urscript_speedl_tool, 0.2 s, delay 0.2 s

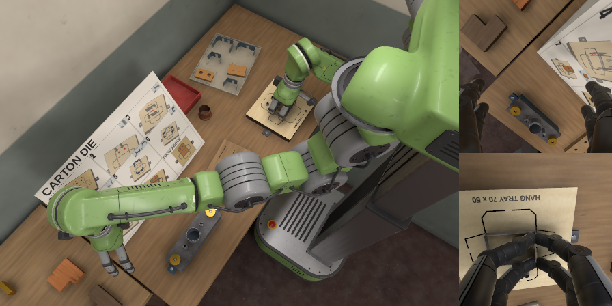R 164 937 597, -12 99 -6, -57 -12 -81, 0, tips 19 -5 145, 18 5 146, -18 6 145, -18 -5 146. L -264 815 158, 0 100 0, -18 0 98, 126, tips 18 74 147, 18 -74 147, -18 -74 147, -18 74 147. Base. Camera 979, 0 90 43, 100 0 0

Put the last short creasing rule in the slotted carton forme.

speedl(in_tool([-0.007, 0.014, 0.002, 0.23, 0.00, -0.01]), a=5) # right
rq_move(255) # right
set_thumb([0.000, 0.000, 0.000]) # right
set_index([0.000, 0.000, 0.000]) # right
set_middle([0.000, 0.000, 0.000]) # right
set_ring([0.000, 0.000, 0.000]) # right
speedl(in_tool([0.000, 0.000, 0.000, 0.00, 0.00, 0.00]), a=5) # left
rq_move(0) # left
set_thumb([0.000, 0.000, 0.000]) # left
set_index([0.000, 0.000, 0.000]) # left
set_middle([0.000, 0.000, 0.000]) # left
set_ring([0.000, 0.000, 0.000]) # left
set_base([0.000, 0.000, 0.00])
